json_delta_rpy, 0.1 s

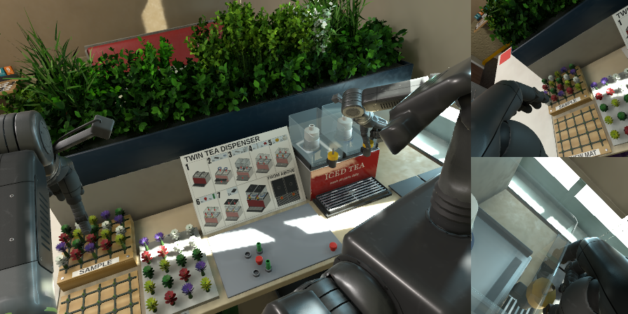R 471 -441 1018, 0 -2 -100, -11 -99 2, 10, tips 2 30 124, 27 64 125, 7 45 69, -10 41 62, -22 41 56. L 376 463 1314, 0 0 -100, -100 0 0, 96, tips 15 12 123, 21 -106 124, 4 -106 125, -13 -107 122, -28 -104 102. Base. Camera -143 393 1670, 74 -36 -56, -51 -85 -13

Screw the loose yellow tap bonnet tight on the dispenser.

{"right": {"grip": 0.00, "thumb": {"thumb_x": 1.2, "thumb_y": 0.7, "thumb_z": -0.6}, "index": {"index_x": -1.2, "index_y": -0.2, "index_z": 0.0}}}
